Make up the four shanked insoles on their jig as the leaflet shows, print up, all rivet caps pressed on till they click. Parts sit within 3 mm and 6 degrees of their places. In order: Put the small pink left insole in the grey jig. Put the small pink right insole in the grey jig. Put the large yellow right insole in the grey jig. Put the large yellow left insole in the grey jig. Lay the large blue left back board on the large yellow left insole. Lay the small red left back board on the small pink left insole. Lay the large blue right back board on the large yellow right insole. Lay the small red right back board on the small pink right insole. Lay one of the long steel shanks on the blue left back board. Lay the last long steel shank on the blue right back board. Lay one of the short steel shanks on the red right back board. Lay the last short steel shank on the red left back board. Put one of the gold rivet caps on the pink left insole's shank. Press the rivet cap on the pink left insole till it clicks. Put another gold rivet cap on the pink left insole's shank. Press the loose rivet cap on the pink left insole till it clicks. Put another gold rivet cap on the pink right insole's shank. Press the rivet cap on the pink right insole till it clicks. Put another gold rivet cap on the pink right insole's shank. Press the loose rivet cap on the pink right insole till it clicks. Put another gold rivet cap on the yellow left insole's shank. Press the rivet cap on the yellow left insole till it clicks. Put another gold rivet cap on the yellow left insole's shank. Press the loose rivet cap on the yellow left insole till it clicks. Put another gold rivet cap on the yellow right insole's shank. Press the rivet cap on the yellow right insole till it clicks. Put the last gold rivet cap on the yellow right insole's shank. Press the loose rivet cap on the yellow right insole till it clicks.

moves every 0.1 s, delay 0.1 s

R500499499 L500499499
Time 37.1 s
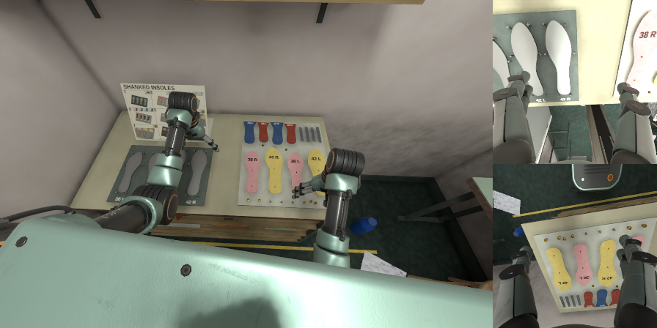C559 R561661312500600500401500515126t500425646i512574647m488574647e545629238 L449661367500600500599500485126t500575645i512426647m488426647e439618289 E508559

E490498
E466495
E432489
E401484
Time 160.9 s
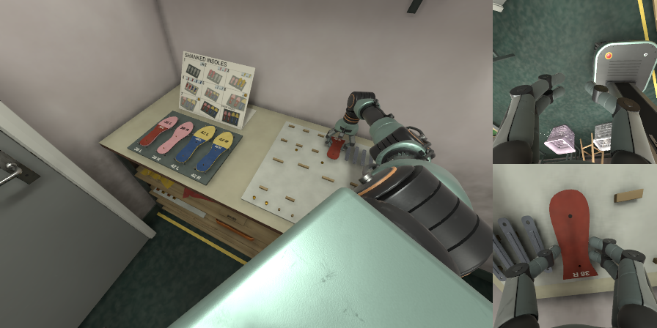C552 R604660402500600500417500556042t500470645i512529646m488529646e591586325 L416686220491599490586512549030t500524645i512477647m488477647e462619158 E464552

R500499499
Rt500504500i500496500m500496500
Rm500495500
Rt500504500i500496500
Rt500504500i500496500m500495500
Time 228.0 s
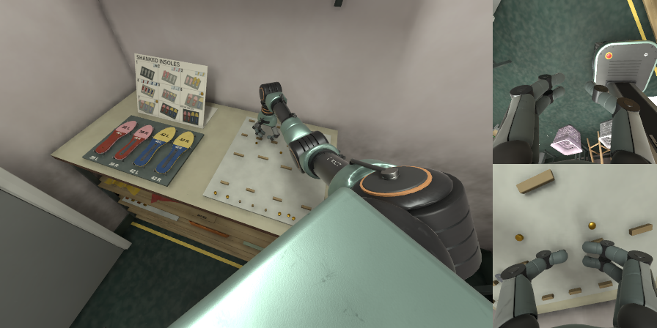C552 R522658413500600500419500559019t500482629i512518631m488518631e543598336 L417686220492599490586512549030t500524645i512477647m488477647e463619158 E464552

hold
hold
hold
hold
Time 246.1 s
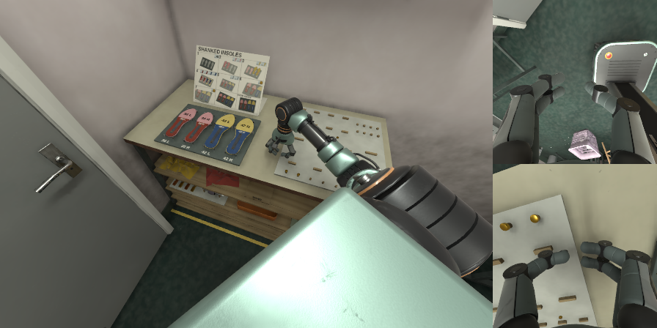C552 R537657380500600501412500547015t500483629i512515630m488515630e585605314 L416686220491599490586512549030t500524645i512477647m488477647e462619158 E464552

R511501471499490501500t500500501
R506502482499494501500
R502501493
hold
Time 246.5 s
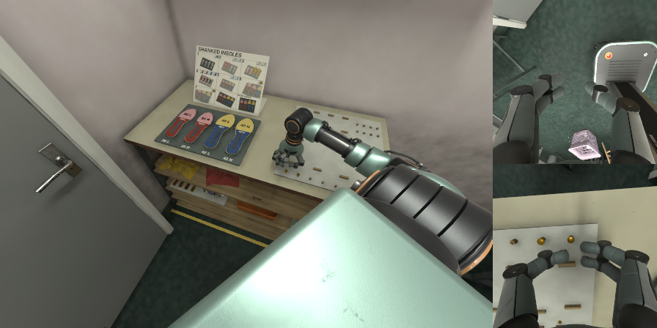C552 R541658369500600500406500535015t500483630i512515631m488515631e596597311 L416686220491599490586512549030t500524645i512477647m488477647e462619158 E464552

hold
hold
hold
hold
R500503498
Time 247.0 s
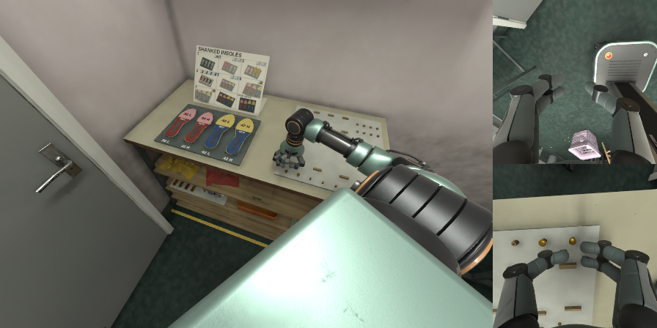C552 R541658369500600500406500535015t500483630i512515631m488515631e596597312 L416686220491599490586512549030t500524645i512477647m488477647e462619158 E464552

R501507498
R502512499
R502514499
R501511499
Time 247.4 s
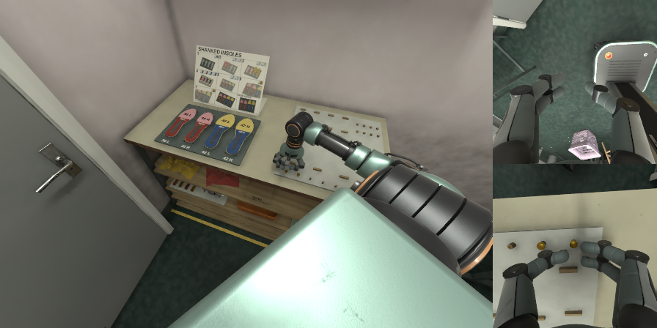C552 R542662369500600500406500535015t500483630i512515631m488515631e594600310 L416686220491599490586512549030t500524645i512477647m488477647e462619158 E464552

R500506499
R500503499
hold
hold
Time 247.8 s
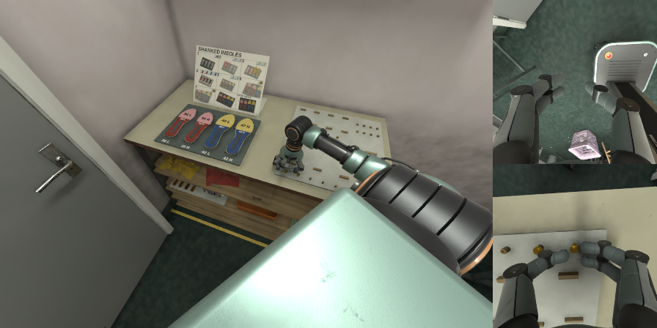C552 R542664369500600500406500535015t500483630i512515631m488515631e594601309 L416686220491599490586512549030t500524645i512477647m488477647e462619158 E464552

R499499499t500504500i500496500m500496500
Rt500505500i500495500m500495500
Rt500505500i500495500m500495500
R500499499t500504500i500495500m500495500
Rt500499500i500499500m500495500
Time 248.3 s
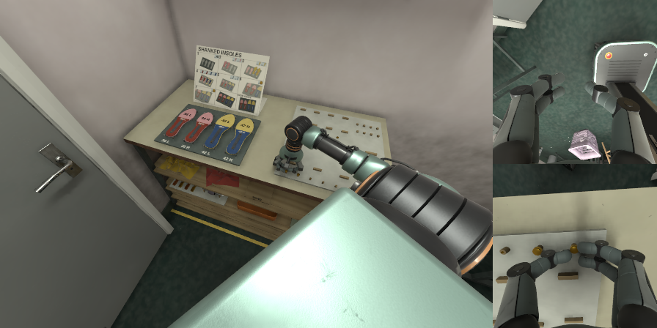C552 R542664369500600500406500535006t500488630i512511631m488510631e594602309 L416686220491599490586512549030t500524645i512477647m488477647e462619158 E464552

Rm500495500
Rt500501499i500498499m500500499
Rt500503499i500497499m500500499
hold
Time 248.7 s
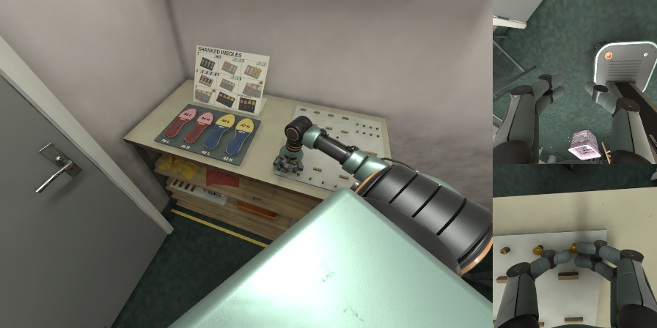C552 R542664369500600500406500535004t500487630i512510631m488507630e594602309 L416686220491599490586512549030t500524645i512477647m488477647e462619158 E464552

R500498499
R500496499i500497498
R500491499
R500486499
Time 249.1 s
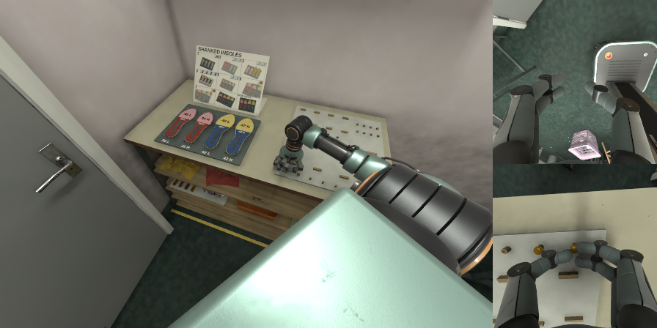C552 R542663369500600500406500535004t500488630i512511631m488507630e594600309 L416686220491599490586512549030t500524645i512477647m488477647e462619158 E464552

R500485499
R500487499
R500493499
hold
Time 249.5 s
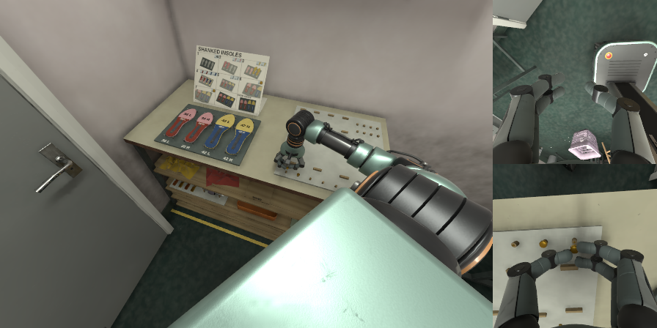C552 R542658369500600500406500535004t500488630i512511631m488507630e596596311 L416686220491599490586512549030t500524645i512477647m488477647e462619158 E464552

hold
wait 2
B506502501
B516504504
B527507507
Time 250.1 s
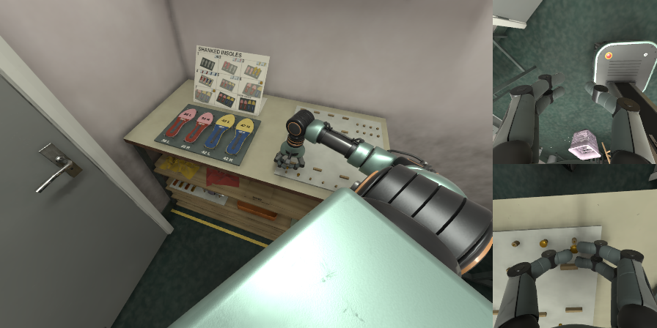C552 R541658369499600500406499535004t500488630i512511631m488507630e594597313 L416685221491599491586512549030t500524645i512477647m488477647e460619160 E464552

B538511510
B548514512
B555516514
B559517515
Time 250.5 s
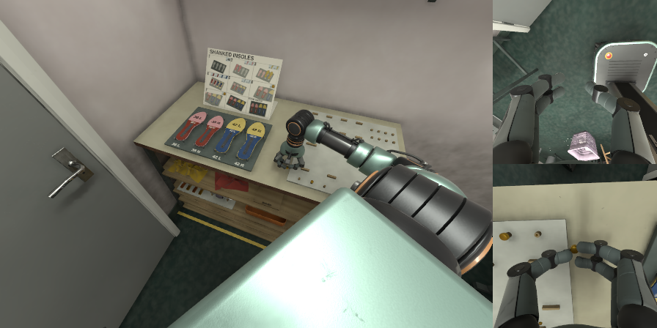C552 R541658369499600500406499535004t500488630i512511631m488507630e593597314 L416686221491599491586512549030t500524645i512477647m488477647e459619160 E464552

R500499499500500499500 B564518516
B565518516
B564519516
B562518515
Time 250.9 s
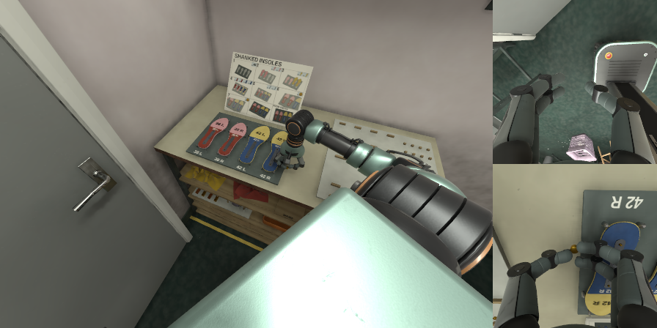C552 R542658369500600500406500535004t500488630i512511631m488507630e592597314 L416685220491599490586512549030t500524645i512477647m488477647e459619160 E464552

B556516514
B549514513
B540512511
B531509508
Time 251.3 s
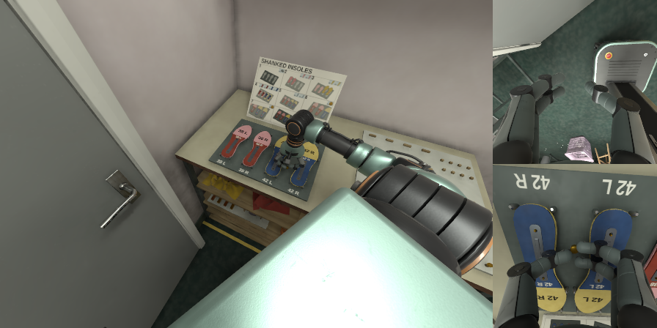C552 R542658368501600500406501535004t500488630i512511631m488507630e595597312 L417686220492599490586512549030t500524645i512477647m488477647e462619158 E464552

B520505505
R502498498
hold
hold
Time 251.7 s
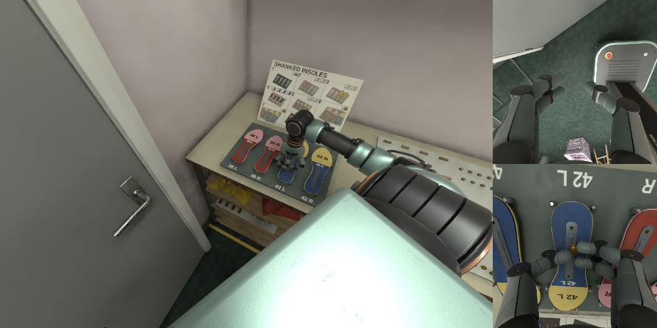C552 R543658368501600500406501535004t500488630i512511631m488507630e598596310 L417686220492599490586512549030t500524645i512477647m488477647e463619157 E464552

hold
hold
hold
hold
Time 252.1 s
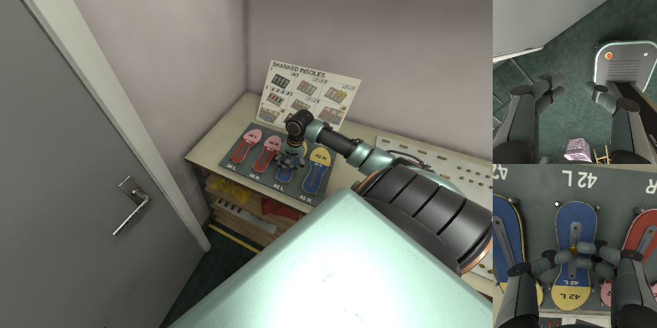C552 R542658369500600500406500535004t500488630i512511631m488507630e596597311 L416686220491599490586512549030t500524645i512477647m488477647e462619158 E464552

hold
hold
R495499504
R487499511500501500500
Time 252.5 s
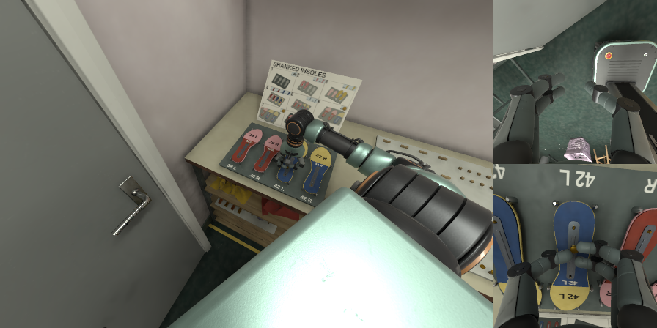C552 R542658369500600500406500535004t500488630i512511631m488507630e594599311 L416686220491599490586512549030t500524645i512477647m488477647e462619158 E464552

R477499521500502500500
R468499529501503500500
R463499533501503500500
R461499535500504500500
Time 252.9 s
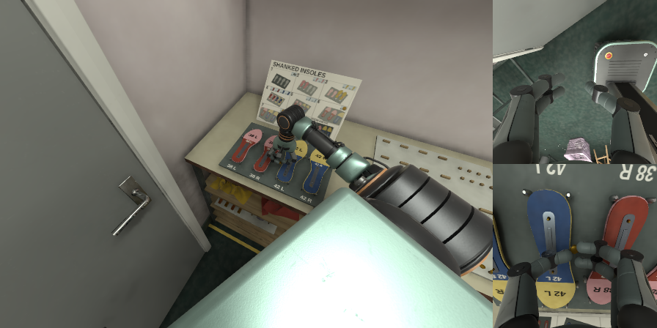C552 R531658379500600500408500538004t500488630i512511631m488507630e573611316 L416686220491599490586512549030t500524645i512477647m488477647e462619158 E464552

R461498536500504499500
R461498536501503499500
R461498536502503500500
R462499535502503500500
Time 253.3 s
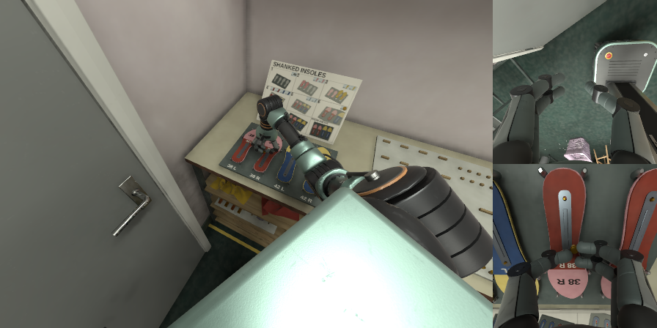C552 R515658395500600499410500543004t500488630i512511631m488507630e546610326 L416686220491599490586512549030t500524645i512477647m488477647e462619158 E464552

R467500530501503500500
R474502525501503500500
R484503516
R492504507
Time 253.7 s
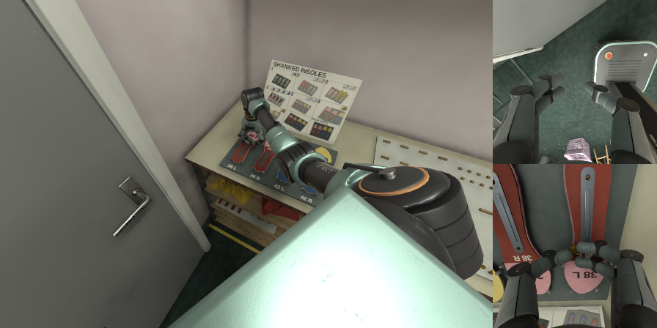C552 R502659407500600499411500546004t500488630i512511631m488507630e531600333 L417686220491599490586512549030t500524645i512477647m488477647e463619158 E464552

hold
hold
R501499500
hold
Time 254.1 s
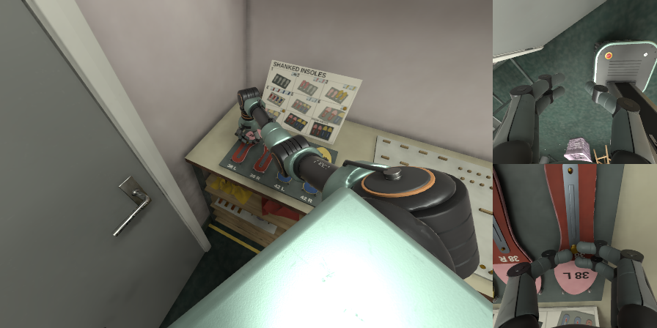C552 R501660408500600500411500546004t500488630i512511631m488507630e530600334 L417686220491599490586512549030t500524645i512477647m488477647e462619158 E464552

hold
hold
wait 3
R501501499
R500503499
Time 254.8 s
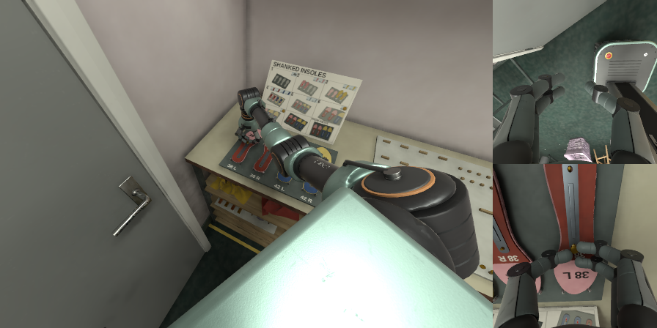C552 R501661408500600500411500546004t500488630i512511631m488507630e530599334 L417686220491599490586512549030t500524645i512477647m488477647e462619158 E464552

R500503499
R500502499
hold
hold
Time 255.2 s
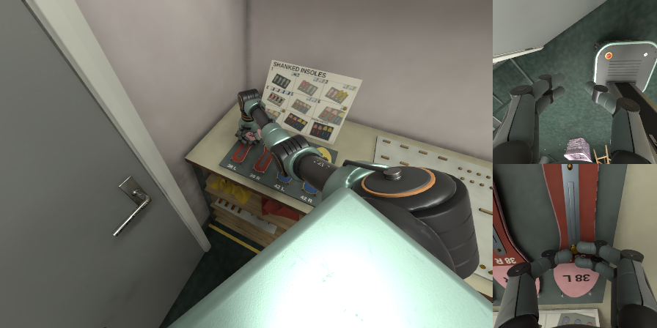C552 R501662408500600500411500546004t500488630i512511631m488507630e530599334 L417686220491599490586512549030t500524645i512477647m488477647e462619158 E464552

Ri500498500
Rt500501500i500499500
Rt500499500i500501500m500501500
Rt500497500i500502500m500503500
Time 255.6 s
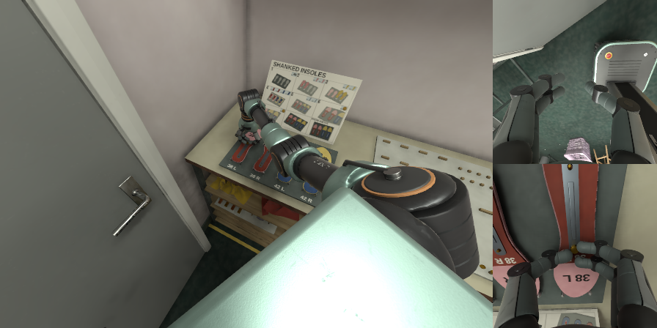C552 R501662408500600500411500546004t500488630i512511631m488507630e530599334 L417686220491599490586512549030t500524645i512477647m488477647e462619158 E464552

Rt500496500i500504500m500504500
Rm500506500
Ri500502499
Rt500500499
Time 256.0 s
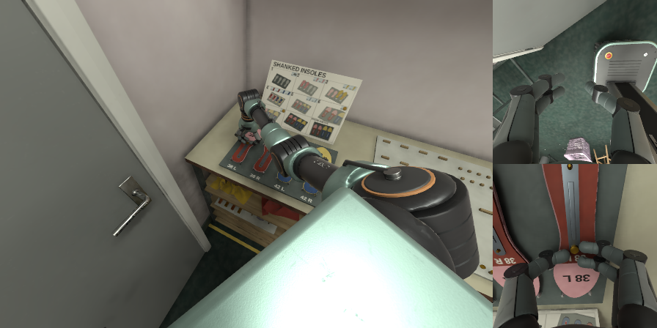C552 R501662408500600500411500547012t500484630i512514631m488512630e530599334 L417686220491599490586512549030t500524645i512477647m488477647e462619158 E464552

R500498499m500502501
R500494499
R499490499
R493492500
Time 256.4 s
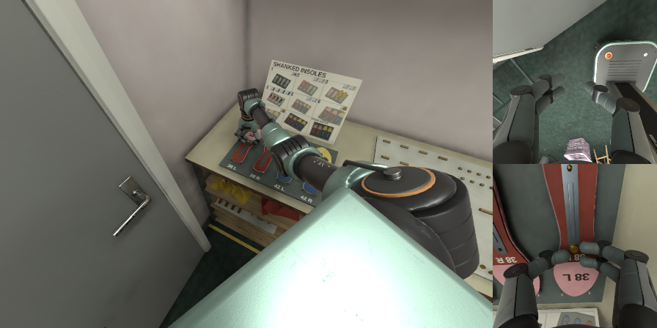C552 R500660408500600500411500547013t500485629i512514630m488514631e530599334 L417686220491599490586512549030t500524645i512477647m488477647e462619158 E464552

R487497501
R489500500
R496502499
R500503499
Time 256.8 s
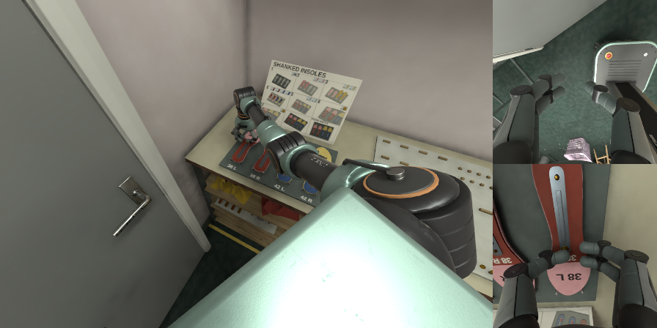C552 R497660408500600500411500547013t500485629i512514630m488514631e527597335 L417686220492599490586512549030t500524645i512477647m488477647e463619158 E464552

R501504499
R501505499
R501506498
R501507498
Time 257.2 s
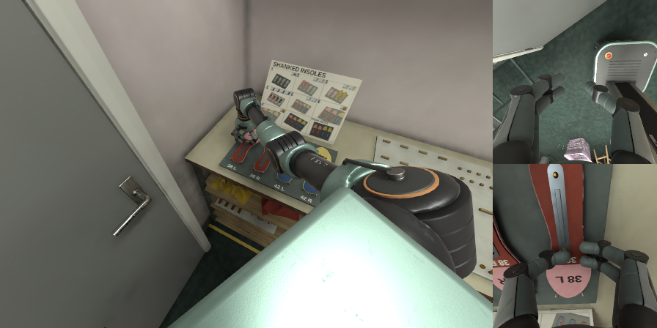C552 R497662409500600501411500547012t500485628i512514630m488514631e526597335 L417686220491599491586512549030t500524645i512477647m488477647e462619158 E464552

Rt500499502
R500502499t500499503
R499497500t500498504
R499493500t500498504
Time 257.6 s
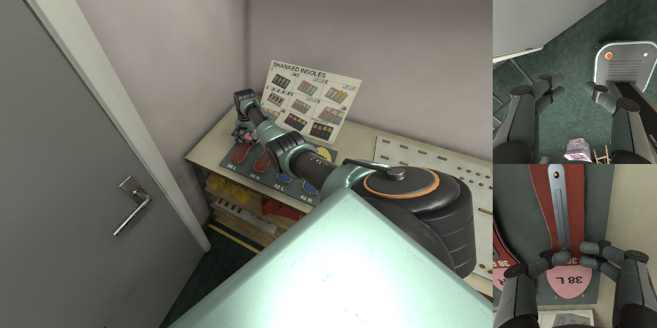C552 R497661409500600500411500547012t500485629i512514630m488514631e526597335 L416686220492599490586512549030t500524645i512477647m488477647e462619158 E464552

R500491499
R501490498
R501490498t500501499
R501493499
